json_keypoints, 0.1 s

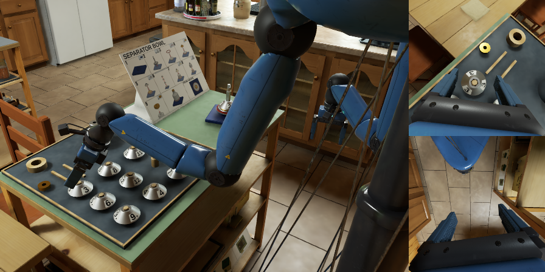R 360 -302 879, -2 1 -100, 75 66 -1, 94. L 437 608 959, 24 50 -83, 90 -43 0, 82. Base. Camera -429 647 1579, 75 -40 -53, -45 -89 2
{"right": {"points": [362.5, -303.2, 998.5, 317.4, -340.1, 879.1, 402.8, -264.5, 878.0]}, "left": {"points": [408.3, 547.7, 1058.3, 483.1, 585.9, 958.6, 391.5, 629.8, 958.5]}, "base": [0.0, 0.0, 0.000]}

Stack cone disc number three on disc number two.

{"right": {"points": [362.6, -303.1, 998.5, 317.5, -340.0, 879.1, 402.8, -264.4, 878.0]}, "left": {"points": [408.5, 547.8, 1052.0, 483.2, 585.9, 952.3, 391.6, 629.9, 952.2]}, "base": [0.0, -0.1, 0.000]}
